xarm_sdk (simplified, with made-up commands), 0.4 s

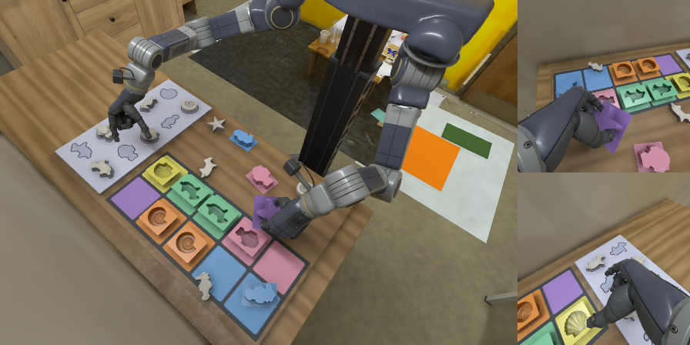R 612 -342 128, 29 49 -82, 55 -79 -28, 63, tips 15 -6 124, 15 99 125, 6 44 74, -10 40 66, -22 39 60. L 540 117 133, -27 -55 -80, -94 -5 34, 23, tips 15 -20 124, 14 -71 125, 6 -45 62, -10 -43 55, -22 -42 51. Base. Camera 812 249 783, -45 -30 -84, -63 78 6
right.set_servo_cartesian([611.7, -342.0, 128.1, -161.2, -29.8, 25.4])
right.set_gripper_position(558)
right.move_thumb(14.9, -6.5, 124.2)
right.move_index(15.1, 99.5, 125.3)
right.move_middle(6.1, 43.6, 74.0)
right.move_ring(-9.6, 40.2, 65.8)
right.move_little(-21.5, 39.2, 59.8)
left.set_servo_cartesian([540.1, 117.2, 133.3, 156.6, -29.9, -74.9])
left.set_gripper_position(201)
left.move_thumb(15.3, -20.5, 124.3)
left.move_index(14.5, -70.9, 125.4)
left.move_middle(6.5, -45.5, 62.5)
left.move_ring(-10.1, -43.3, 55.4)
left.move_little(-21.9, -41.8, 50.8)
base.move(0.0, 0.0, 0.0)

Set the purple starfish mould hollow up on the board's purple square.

right.set_servo_cartesian([604.9, -266.0, 141.7, -154.6, -43.5, 31.4])
right.set_gripper_position(555)
right.move_thumb(15.0, -6.5, 124.2)
right.move_index(15.2, 99.4, 125.3)
right.move_middle(6.1, 43.8, 73.5)
right.move_ring(-9.6, 40.4, 65.1)
right.move_little(-21.3, 39.1, 59.1)
left.set_servo_cartesian([554.7, 87.5, 149.0, 140.6, -37.3, -56.7])
left.set_gripper_position(67)
left.move_thumb(16.1, -35.4, 121.5)
left.move_index(16.4, -57.0, 122.2)
left.move_middle(6.5, -45.1, 62.8)
left.move_ring(-10.4, -42.8, 55.5)
left.move_little(-21.4, -41.6, 51.2)
